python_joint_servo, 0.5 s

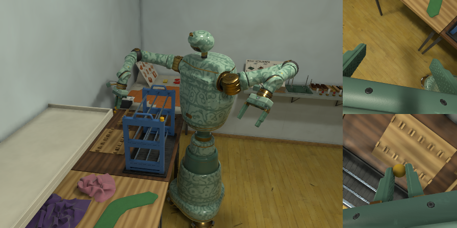R joints 110 51 -112 103 -119 77 29, 535 -264 279, 31 3 -95, 6 -100 -1, 20. L joints 72 145 -61 129 139 -60 -12, 243 527 442, 63 0 -78, -18 -97 -15, 110. Torso joints 388. Base. Camera 1157 1158 1004, -53 -71 -46, -81 59 2
right.servo_j([1.911, 0.884, -1.950, 1.790, -2.072, 1.347, 0.507])
right.gripper.move(0.020)
left.servo_j([1.255, 2.526, -1.071, 2.246, 2.421, -1.046, -0.210])
left.gripper.move(0.110)
torso.move(0.388)
base.move(0.000, 0.000, 0.000)

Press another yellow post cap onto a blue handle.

right.servo_j([1.941, 0.615, -1.860, 1.611, -1.907, 1.335, 0.292])
right.gripper.move(0.000)
left.servo_j([1.255, 2.525, -1.071, 2.245, 2.423, -1.047, -0.211])
